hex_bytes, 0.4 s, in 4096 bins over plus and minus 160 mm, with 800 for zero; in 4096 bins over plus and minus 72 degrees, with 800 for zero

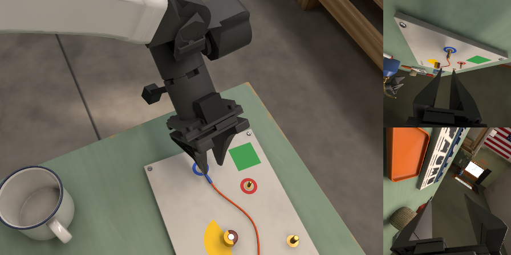R 34 437 -389, 90 30 30, 0 -70 71, 75. L 38 507 224, 38 67 -63, 85 1 53, 24. Camera 1365, 2 87 49, 100 -2 0

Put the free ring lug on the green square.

80080080080080080000086C7E687D7FB81580BC5E
